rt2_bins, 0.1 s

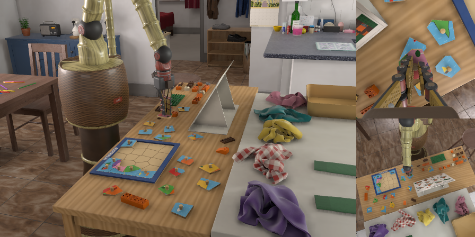R 565 -17 103, -1 1 -100, -20 -98 -1, 9. Base. Camera 1633 -1225 725, -59 72 -38, 78 62 -3

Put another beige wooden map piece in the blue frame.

0 135 106 128 128 127 111 255 128 128 128
